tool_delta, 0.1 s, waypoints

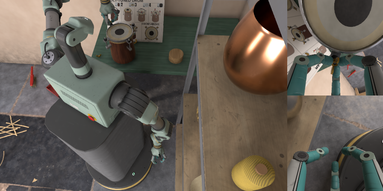R 41 1506 372, 3 91 -42, -95 15 27, 36, tips 0 -26 146, 22 13 147, -22 13 147. L -259 850 1106, 0 100 0, -11 0 -99, 11, tips 0 13 131, 13 -6 133, -11 -4 132. Base. Camera 1839, -4 85 53, 100 4 0

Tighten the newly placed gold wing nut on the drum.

R500500499500500500499t500500501i501500500m500500500 L500500500500500500489t500499499i496503497m502499499 B500500501
